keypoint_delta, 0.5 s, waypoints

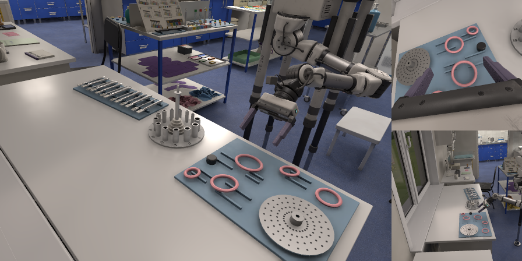R 217 406 653, -55 64 -53, -65 7 76, 110. Base. Camera 529, 4 53 85, 100 -7 0

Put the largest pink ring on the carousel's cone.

R495566492479481494492487503 B500500500
